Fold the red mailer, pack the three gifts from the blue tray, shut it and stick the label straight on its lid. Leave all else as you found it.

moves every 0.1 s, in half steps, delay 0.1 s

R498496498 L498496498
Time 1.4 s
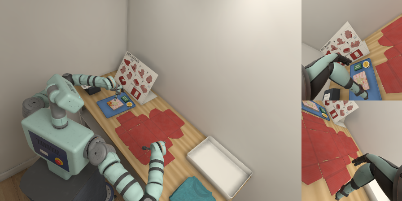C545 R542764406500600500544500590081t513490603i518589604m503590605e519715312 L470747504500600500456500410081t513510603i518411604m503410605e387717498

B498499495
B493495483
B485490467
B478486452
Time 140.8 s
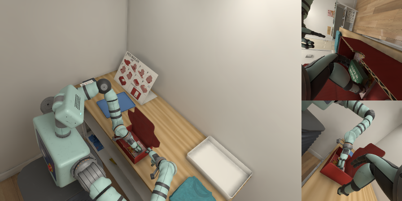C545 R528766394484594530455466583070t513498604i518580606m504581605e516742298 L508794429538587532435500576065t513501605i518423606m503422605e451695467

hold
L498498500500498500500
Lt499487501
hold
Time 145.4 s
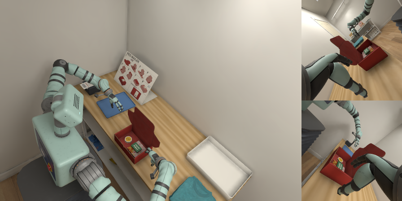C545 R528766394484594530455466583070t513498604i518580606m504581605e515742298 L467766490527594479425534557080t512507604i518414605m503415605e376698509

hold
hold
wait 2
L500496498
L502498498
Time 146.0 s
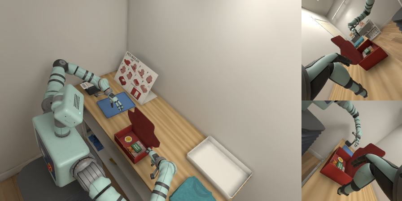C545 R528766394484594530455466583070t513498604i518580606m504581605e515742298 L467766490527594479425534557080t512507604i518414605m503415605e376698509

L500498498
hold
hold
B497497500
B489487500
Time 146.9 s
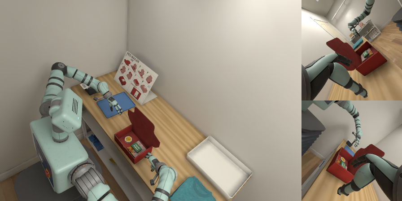C545 R527766382484594530455466583070t513498604i518580606m504581605e515742286 L467766478527594479425534557080t512507604i518414605m503415605e376697497

B484482500
hold
hold
hold
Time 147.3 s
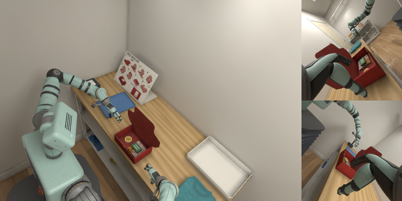C545 R527766368484594531456465583070t513498604i518580606m504581605e515742275 L467765465527594480425534557080t512507604i518414605m503415605e376698485

hold
hold
hold
hold
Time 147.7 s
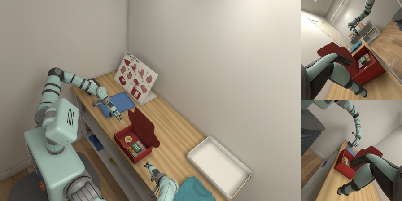C545 R527766371484594530456466583070t513498604i518580606m504581605e515742275 L467766467527594479425534557080t512507604i518414605m503415605e376698486

hold
hold
hold
R497488512502496498500 L502480496502506498500t500495500i500503500m500505500
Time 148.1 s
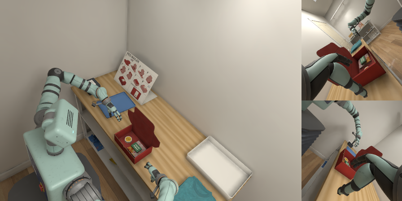C545 R527766371484594530456466583070t513498604i518580606m504581605e515742275 L467766467527594479425534557080t512507604i518414605m503415605e376698486

R497476528504490498500 L509460493502514496500
R497462553504482498500 L519436494503524494500i500503500m500504500
R498450577506476495500 L530416497505534491500t500497501m500501500
R497440589508472495500 L545418505505540489500t500499500i500501500
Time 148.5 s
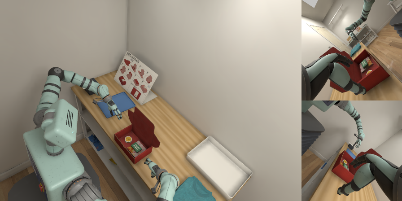C545 R527761377483594530449465579070t513498604i518580606m504581605e520742282 L470758466528594478433535565071t513502604i518418606m503419605e378695485

R498438593508470495500 L558430514505540487500t500501500
R502442592507470493500 L569454525505538489500t500501500
R509446592509470493500 L574474531505536489500t500501500
R526458592510472495500 L559488524503526492500
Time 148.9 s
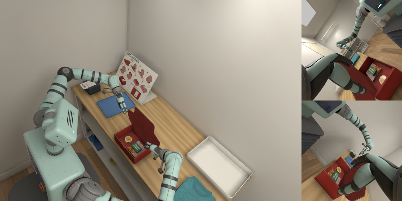C545 R527749398479593530431464563070t513498604i518580606m504581605e530740307 L482744469528592473458536583071t513502605i518419606m503419605e394694484

R539472588508472495500 L538494516501516494500
R537482571508476495500 L515494507
R531488551508484495500 L500496500
R519492528504492496500 L496496496502500500500
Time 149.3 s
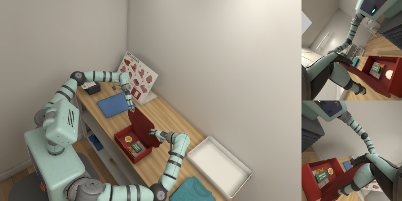C545 R535743416475592530419463545070t513498604i518580606m504581605e533733334 L492743474528591470472537589071t513502605i518419606m503419605e409698482

R507496509
R502498500502500498500
hold
R500498498
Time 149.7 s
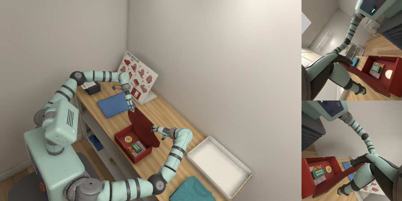C545 R537742421475592531416464541070t513498604i518580606m504581605e532730341 L492742473528592471472536589071t513502605i518419606m503419605e409698482

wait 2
Lt500501500i500499500
Lt500503500i500496500m500497500
L498498498t500506499i500494499m500494500
Lt500507499i500494499m500492500
